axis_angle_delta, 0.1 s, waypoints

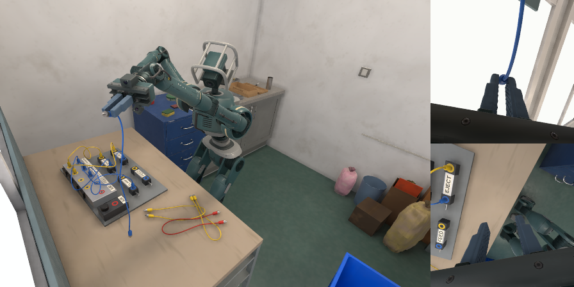R 363 -260 264, 2 1 -100, -78 -62 -2, 40. L 735 378 578, 82 54 -17, -55 84 1, 12. Base. Camera 908 906 817, -61 -60 -52, -73 67 8

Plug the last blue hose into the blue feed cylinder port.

right position: 0.0 0.0 -0.1
left position: 0.0 0.0 0.0; rotation: -0.50 0.38 -0.78 0.5; gripper: 0.0
base: 0.0 0.1 0.0
